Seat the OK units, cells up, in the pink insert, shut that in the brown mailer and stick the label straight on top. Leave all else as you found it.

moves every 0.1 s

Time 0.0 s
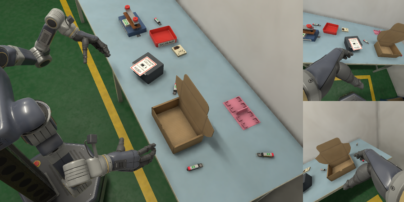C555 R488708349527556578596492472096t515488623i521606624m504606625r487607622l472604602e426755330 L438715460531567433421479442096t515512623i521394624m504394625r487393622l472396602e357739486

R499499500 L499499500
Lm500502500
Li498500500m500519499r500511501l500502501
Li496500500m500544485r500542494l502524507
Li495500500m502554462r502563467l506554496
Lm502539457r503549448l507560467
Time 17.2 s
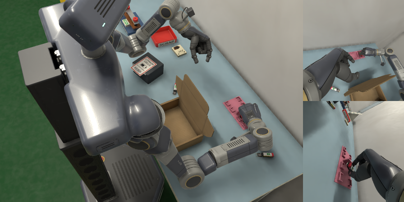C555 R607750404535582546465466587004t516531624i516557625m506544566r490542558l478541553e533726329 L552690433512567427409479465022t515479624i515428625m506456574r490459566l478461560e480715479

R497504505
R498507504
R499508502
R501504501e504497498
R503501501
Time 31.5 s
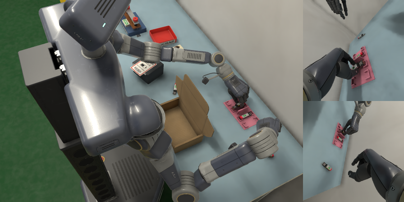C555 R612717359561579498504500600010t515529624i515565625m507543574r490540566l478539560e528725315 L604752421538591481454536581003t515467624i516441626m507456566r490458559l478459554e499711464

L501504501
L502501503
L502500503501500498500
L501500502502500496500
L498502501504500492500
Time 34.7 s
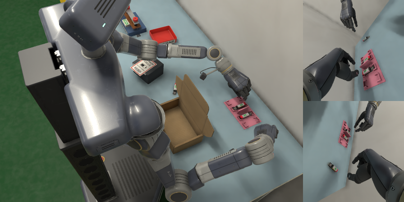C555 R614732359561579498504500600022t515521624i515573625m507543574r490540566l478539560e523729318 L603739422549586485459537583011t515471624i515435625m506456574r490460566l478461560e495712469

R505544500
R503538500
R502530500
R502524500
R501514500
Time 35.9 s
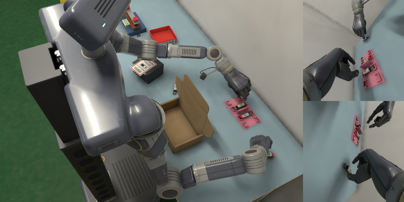C555 R616751359561579497504500600022t515521624i515573626m507543574r490540566l478539560e516733322 L603739422549586485459537583011t515471624i515435625m506456574r490460566l478461560e495712469

R511509501t500505500i500495500
R512512501t500504500i500495500
R509511500t500504500i500495500
R504505500t500504500i500494500
Rt500504500i500494500
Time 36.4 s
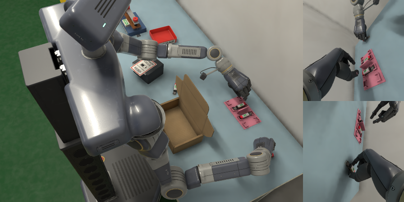C555 R621756360561579498504500600011t515528624i515565626m507543574r490540566l478539560e519731322 L603740422549586485459537583011t515471624i515435625m506456574r490460566l478461560e495712469

Rt500504500i501494500
R499500500t500504500i501494500
Rt500504500i501494500
Rt500503499i500496498
R499500500t500507498i501492497m500500498r500500498l501500498
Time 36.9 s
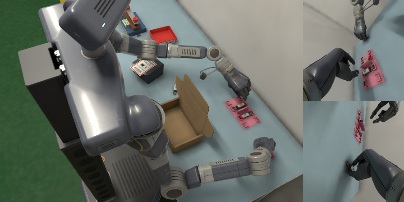C555 R621756360561579498504500600004t515532625i516558626m507543574r490540566l478539560e519731322 L603739422549586485459538583011t515471624i515435625m506456574r490460566l478461560e495712469

R499497500t501510497i502490496m500500497r500500497
R497483500t501506498i501494498m500500497r500500497l501500497
R495468500499500499500t501504499i501496499m500500497r500500497e506495493
R494464501m500500497r500500497l500500497
R494470501500500500500m500500497
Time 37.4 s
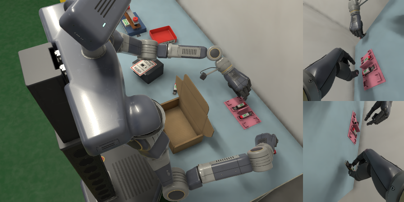C555 R620745360562578497504501600004t515532624i516558626m507544569r490540561l479539556e521730320 L603739422549586485459537583011t515471624i515435625m506456574r490460566l478461560e495712469

R496483500i500495498r500501498l500501499
R498494500
hold
hold
R497498512502496502500
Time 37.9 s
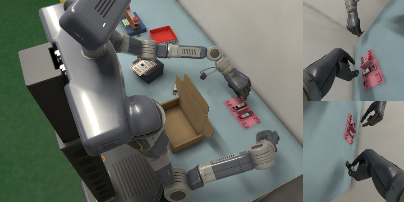C555 R619741360562579497504500600004t515532624i516558625m507544568r490541560l479540555e522729319 L603740422549586485459537583011t515471624i515435625m506456574r490460566l478461560e495712469

R494497525504491504500
R493496534506488505500
R492496538507486505500
R492496540507485506500
R492496541507485506500
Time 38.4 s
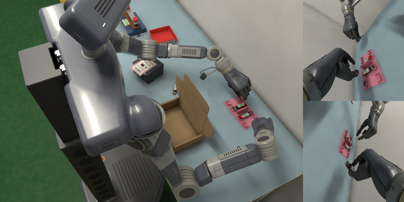C555 R616740378552583518483489598004t515532624i516558625m507544568r490541560l479540555e530726321 L603739422549586485459537583011t515471624i515435625m506456574r490460566l478461560e495712469

R492497541508485506500
R493500539508485506500
R497509530505489504500
R500519521503494502500
R501522512
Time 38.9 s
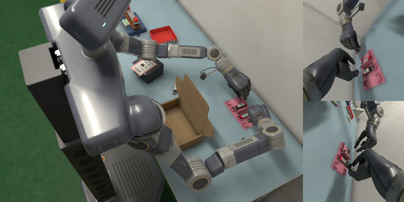C555 R614743396539584537464477590004t515532624i516558625m507544568r490541560l479540555e538722327 L603740422549586485459537583011t515471624i515435625m506456574r490460566l478461560e495712469

R502520506501499500500
R501512502
R500505501
R499501500
hold
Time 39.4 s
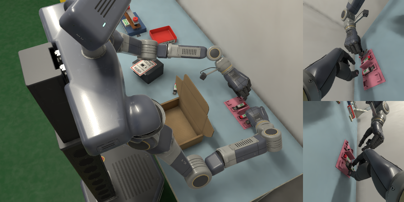C555 R615750399538584539462476589004t515532624i516558625m507544568r490541560l479540555e538722329 L603739422549586485459537583011t515471624i515435625m506456574r490460566l478461560e495712469

hold
R499502501499501500500
R500505503
R500507503499501499500
R500507501
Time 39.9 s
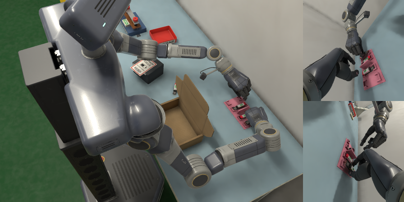C555 R615752399539584537463477590004t515532624i516558625m507544568r490541560l479540555e538722329 L603739422549586485459537583011t515471624i515435625m506456574r490460566l478461560e495712469

R500505501500500500500
R503501501
R504500502501500498500t500505498i500496499m500500499l500501499
R502501501502500496500
R498502499504500492500e491506496
